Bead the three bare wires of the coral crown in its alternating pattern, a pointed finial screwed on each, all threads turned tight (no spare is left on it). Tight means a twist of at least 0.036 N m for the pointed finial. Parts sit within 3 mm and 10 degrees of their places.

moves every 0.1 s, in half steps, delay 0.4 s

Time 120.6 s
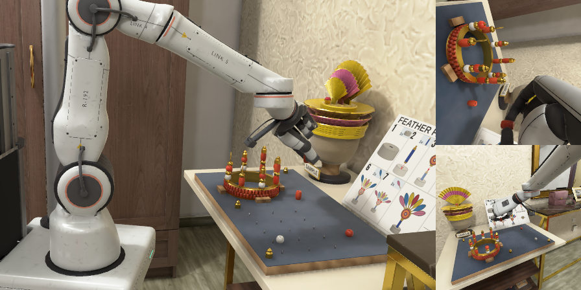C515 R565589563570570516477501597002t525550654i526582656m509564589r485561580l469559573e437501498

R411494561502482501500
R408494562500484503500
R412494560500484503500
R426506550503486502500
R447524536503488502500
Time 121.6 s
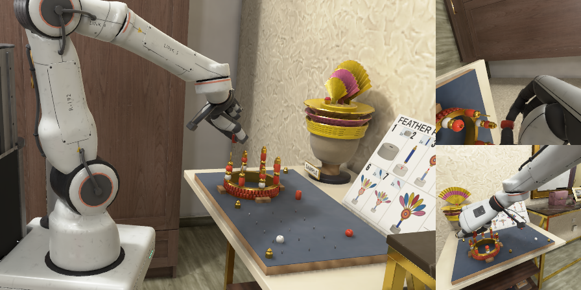C515 R523589594563570532454501589002t525550654i526582656m509564589r485561580l469559573e424503487

R500498497
hold
hold
hold
R501500498
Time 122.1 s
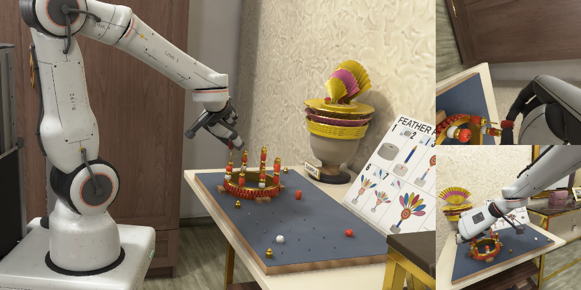C515 R522593595562571534453500588002t525550654i526582656m509564589r485561580l469559573e425503489

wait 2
R500498497
hold
R500502497502500501500
R500506497506500505500
R502512497511500505500
R502514497
R501518498
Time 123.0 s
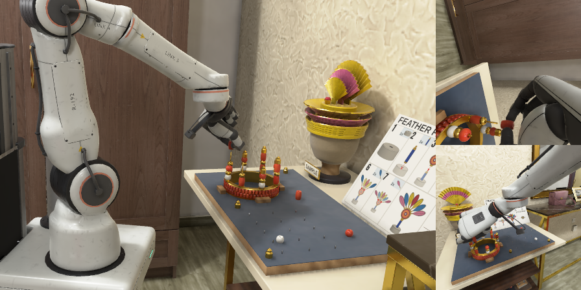C515 R522593595562571534452500588002t525550654i526582656m509564589r485561580l469559573e426503489

R498520499
R500526497
R500528497
R500522497t500502500i500497499
Rt499500500i500499500
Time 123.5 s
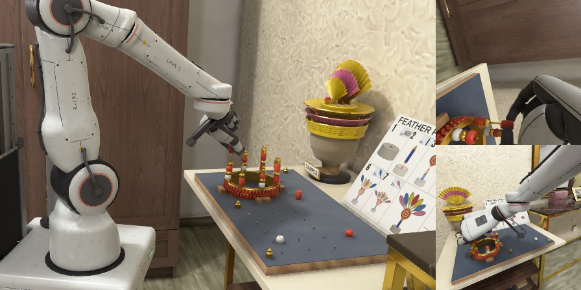C515 R522597595560570537453494588002t525550654i526582656m509564589r485561580l469559573e428502491

Rt500499500i500501500
Rt500498500i500502500
Rt500498499i500502499
Rt500497499i500503499
Rt500498500i500503500m500500501r500500501l500500501
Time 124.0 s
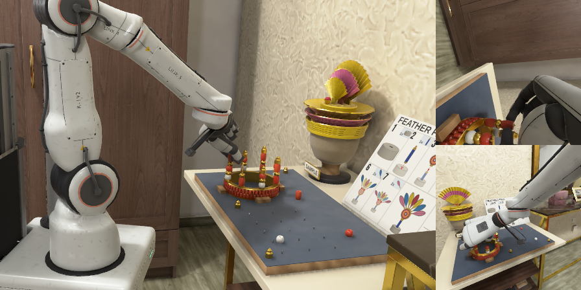C515 R522602595561570537453494588003t524549655i526583657m509564589r485561580l469559573e430502493

Rm500499508r500500504l500500504
Rm500497510r500498505l500499505
Ri499501500m499498511r500497509l501497507
Rm499500508r500499506l501498504
Rm500501506r500501505
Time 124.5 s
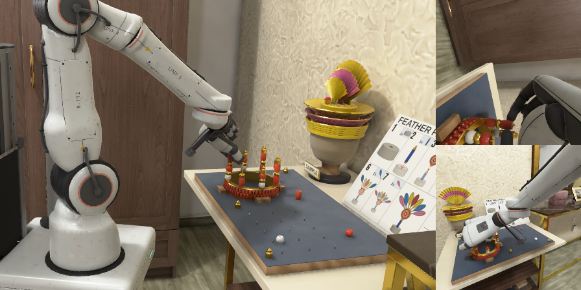C515 R522602595561570537453494588008t524546654i526587656m509563589r486561580l468559573e430502493

Rr500500503l501500502
R500492497
R500480497r500499502l500500502
R504464498r500499502l500500502
R509446494
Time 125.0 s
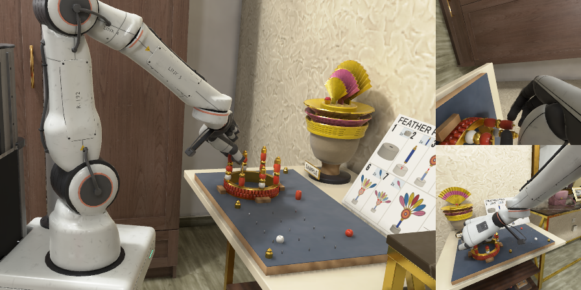C515 R522602595560570537453494588008t524545654i525589657m509561604r486559590l469557580e430502493

R520448490498504506500t500497500i500502500
R533470485497514515500l501499501
R546486481496524522500
R554490477495526524500
R562490473495528524500
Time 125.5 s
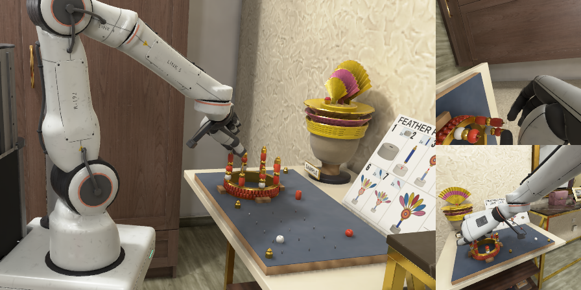C515 R523594594560571537453494588008t524545654i525589656m509562605r486557593l469556583e426502490

R564490473495528524500
R564490473495528524500
R564490473495528524500
R562492473496526522500
R563490471496528522500
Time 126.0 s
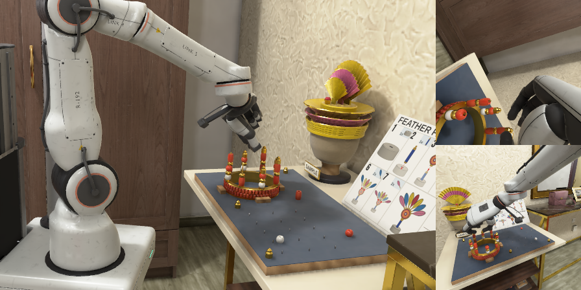C515 R535591588552582524472490595012t524543654i525590657m509562605r486557594l470555584e432502494

R563490471495528524500
R564490473494528523500
R562494473495526521500
R552498476496526522500
R545506478495524521500
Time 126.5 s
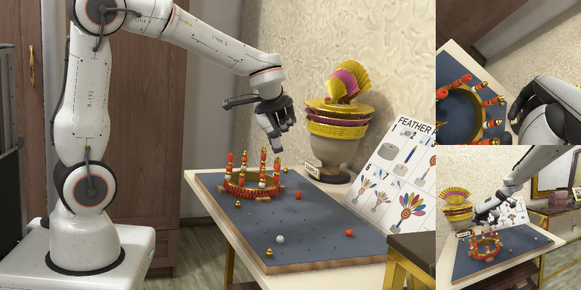C515 R551589580535593509499490600012t524543654i525590657m509562605r486557594l470555584e444502500

R540514482495522516500
R535536483497516510500
R525566486
R513584492
R504584495
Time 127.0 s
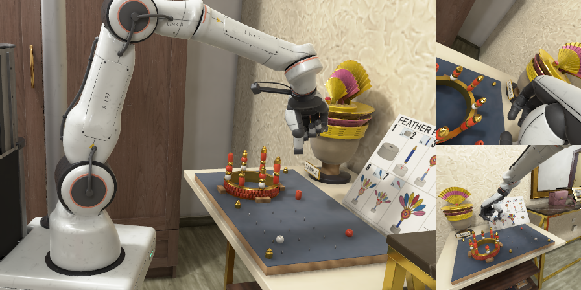C515 R567590572512599498527499596012t524543654i525590657m509562605r486557594l470555584e461505506

R498568496
R497546498
R497522498
R497510498
hold
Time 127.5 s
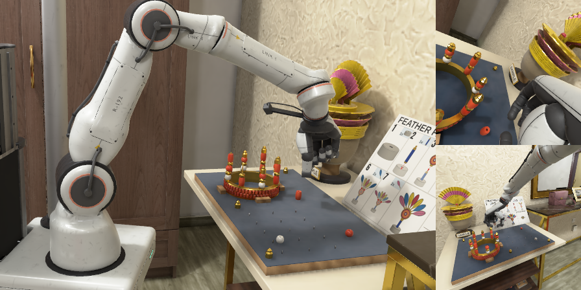C515 R572607570508600497531501595012t524543654i525590657m509562605r486557594l470555584e469508508

hold
hold
hold
hold
R496496499
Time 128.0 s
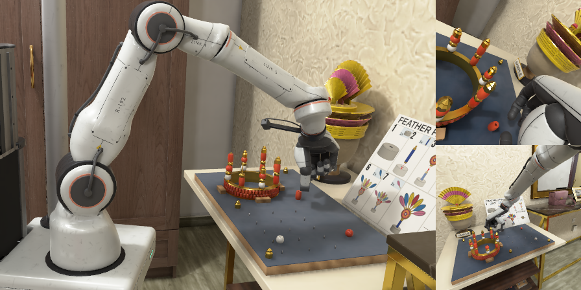C515 R572614570509600497531500595012t524543654i525590657m509562605r486557594l470555584e471509509

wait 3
R490510500
R483522503
R483528503
R487526501
R493524500502500501500
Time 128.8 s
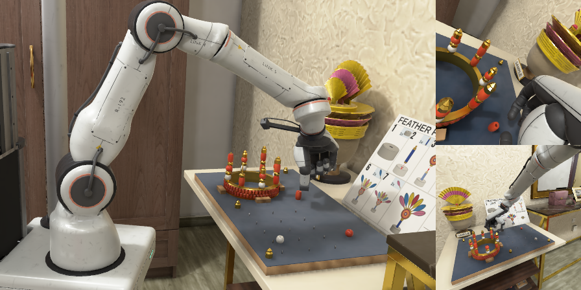C515 R572614570509600497531500595012t524543654i525590657m509562605r486557594l470555584e470509509

R496520499
R497510498500500500500
hold
hold
R500498497t500504500i500497500
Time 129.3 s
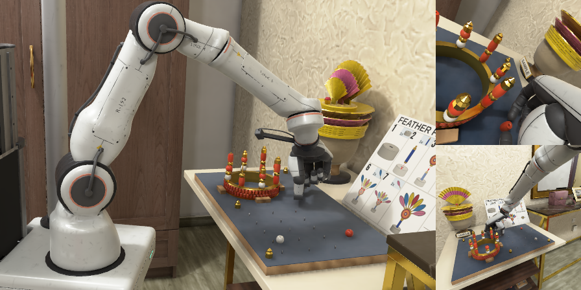C515 R569622571508600497531500595012t524543654i525590657m509562605r486557594l470555584e471509509

Rt500506500i500495500
hold
Ri501495500
Ri501495500
Rt500501500i501495500
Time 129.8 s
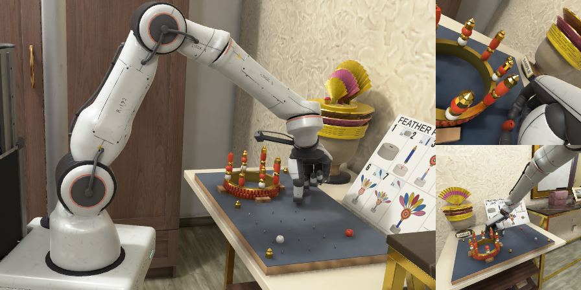C515 R569623571509600497531500595010t524544654i525589657m509562605r486557594l470555584e471509510

Rt500498500i500499499
Rt500501499i500498498m500500499r500500498l501500499
R498498499t501504498i500497498m500499495r500500496l501501496
Rr500500496
Rt501506498i501496498m500500495r500500496l501501496
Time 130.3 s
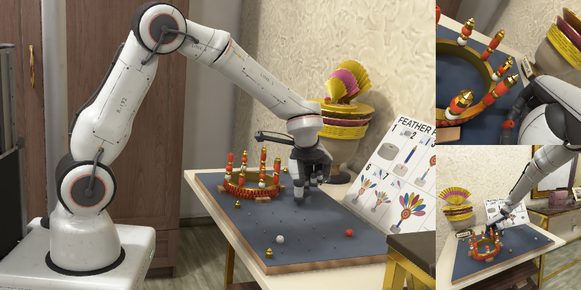C515 R569622571509600497531500595003t524548655i526583657m509562605r486557594l470555584e472509510

Ri501495498m500500495r500500496l501501497
Rr500501496l501501497
Rm500500496r500501496l500501497
Ri501495498m500500496r500501496l500501497
R498496499m500500496r500501496l500501497
